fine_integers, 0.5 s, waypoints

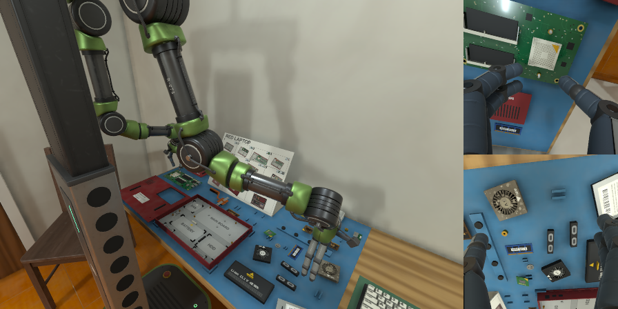R 271 -638 107, 0 0 -100, -100 0 0, 126, tips 0 -75 146, 12 74 147, -12 74 147. L 383 249 66, 0 0 -100, -16 99 0, 43, tips 0 31 146, 12 -30 147, -12 -30 147. Base. Camera -248 -756 652, 68 61 -41, 67 -74 0
27081,-63808,10688,-22254,22165,-4,12610,0,-7493,14556,1152,7368,14672,-1151,7368,14672,38268,24937,6555,2541,-31264,68,4301,0,3057,14559,1152,-2954,14663,-1152,-2954,14663,0,0,0

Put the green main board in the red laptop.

27082,-63802,10695,-22256,22166,-8,12610,0,-7483,14560,1152,7360,14675,-1151,7360,14675,38168,22365,6886,-9239,-29920,-272,4315,0,3082,14580,1151,-2989,14669,-1152,-2989,14669,9,12,2
